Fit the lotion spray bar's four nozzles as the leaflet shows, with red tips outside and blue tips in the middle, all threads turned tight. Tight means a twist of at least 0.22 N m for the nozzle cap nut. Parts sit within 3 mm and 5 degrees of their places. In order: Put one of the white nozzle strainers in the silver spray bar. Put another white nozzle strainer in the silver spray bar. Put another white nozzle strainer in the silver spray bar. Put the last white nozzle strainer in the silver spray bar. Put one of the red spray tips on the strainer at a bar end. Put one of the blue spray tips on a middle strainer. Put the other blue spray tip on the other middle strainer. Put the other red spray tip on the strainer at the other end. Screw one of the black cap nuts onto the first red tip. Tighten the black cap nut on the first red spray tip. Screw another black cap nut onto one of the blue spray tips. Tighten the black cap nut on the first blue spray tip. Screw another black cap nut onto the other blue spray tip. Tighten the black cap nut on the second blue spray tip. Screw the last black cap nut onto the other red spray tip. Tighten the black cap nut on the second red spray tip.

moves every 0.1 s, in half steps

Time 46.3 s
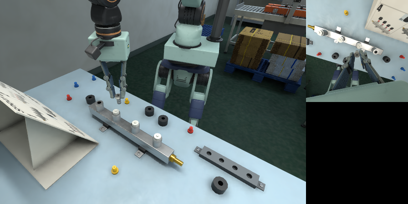C539 R477579361501600500400501503020e527471420

R412508543e463512500
R428512535
R445514527
R465514518
R483512508
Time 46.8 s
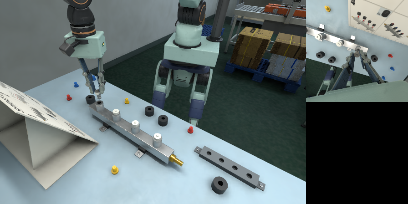C539 R456583371500600500400500502020e518475420

hold
R500502500
hold
hold
hold
R500506500
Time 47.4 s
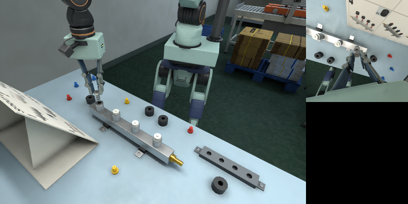C539 R456584371500600500400500502020e517475420

R500514500
R500516500
R500516500
R500516500
R500514500
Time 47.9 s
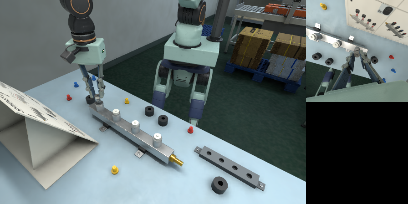C539 R456588371500600500400500502020e516476419

R500508500
hold
hold
R500510500
R500518502
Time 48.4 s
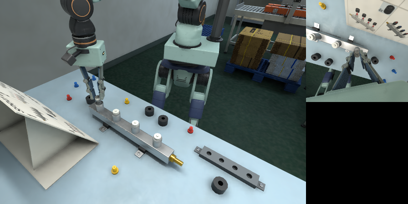C539 R456589371500600500400500502020e516477418

R500522500
R500518500
R500514500
R500510502
hold
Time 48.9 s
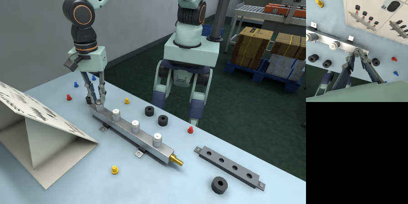C539 R456594371500600499400500502020e515479417

hold
hold
R500500500502500500513
hold
R500500500500500500500
hold
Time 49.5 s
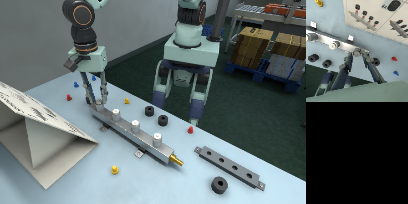C539 R456594371500600500400500502033e515479417

hold
R500500500
R500492500
R500480500
R508466498
R523456495
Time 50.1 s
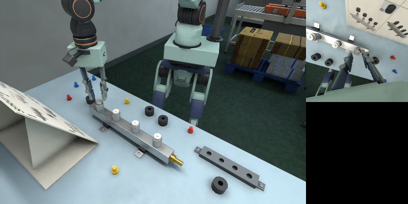C539 R457589371500600500400500503033e516477418

R549460491
R579478486
R597498484
R601510483500502500500
R603518482
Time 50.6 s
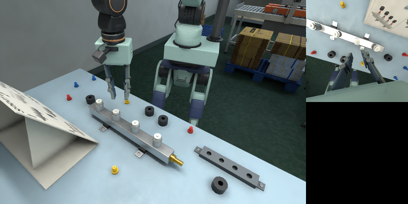C539 R477586367499600499400499503033e528469422

R603522482
R603524482501502498500
R601524483
R599522483e545498492
R599522483500502500500
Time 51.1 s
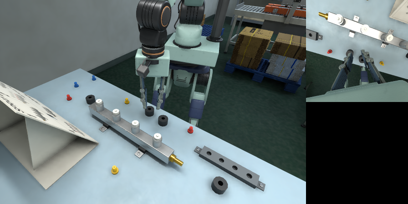C539 R505592362500600500400500504034e540467421

R599524483
R599526483
R597526484
R597526484500502498500
R585526486
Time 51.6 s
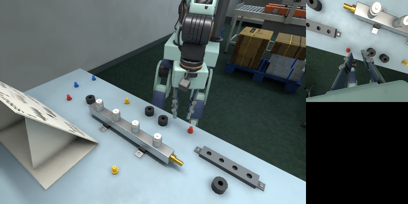C539 R535600357500600500400500506033e552469418

R567526488
R545522492
R523518495
R508512498
hold
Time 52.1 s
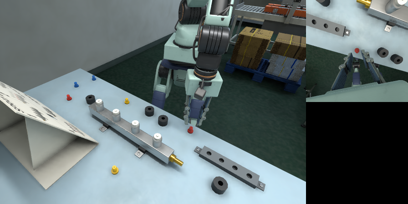C539 R543605356500600500400500506033e556471415

hold
R500500500
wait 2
R500510500
R500520500
R500534500
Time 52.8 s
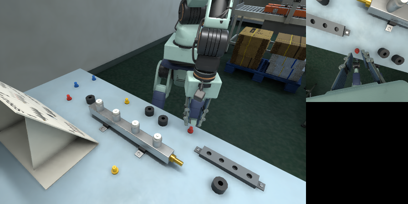C539 R543606356500600500400500506034e556472413

R500540500
R500532500
R500520500500502500500
hold
hold
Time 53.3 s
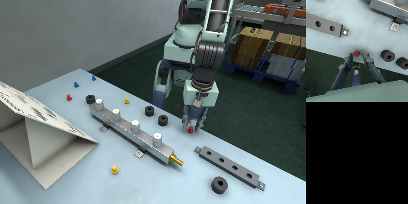C539 R543614356500600500400500507033e556476409

hold
R500500500
R500500500500500500466
hold
hold
hold
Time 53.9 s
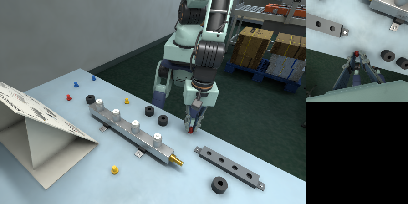C539 R543614356500600500400500507012e555476409

hold
hold
R500498500
R500488500
R497476497
